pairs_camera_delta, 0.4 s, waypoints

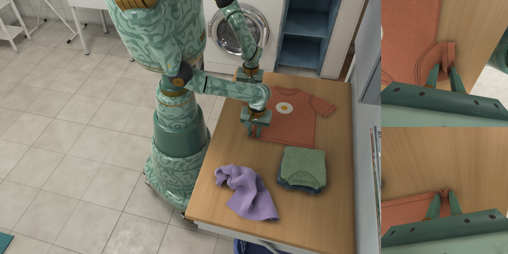R 255 26 1288, 6 68 73, -96 -17 24, 21. L 263 -157 1457, 6 69 72, -96 -17 24, 27. Base. Camera 1790, -6 -68 -73

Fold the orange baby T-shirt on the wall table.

R: position x=-1 y=+2 z=+2 rotation rx=+0.2 ry=-0.2 rz=+0.1 grip=-10 | L: position x=+1 y=+1 z=+2 rotation rx=+0.0 ry=+0.0 rz=+0.1 grip=-12 | base forward=+0 left=+0 turn_left=+0.0
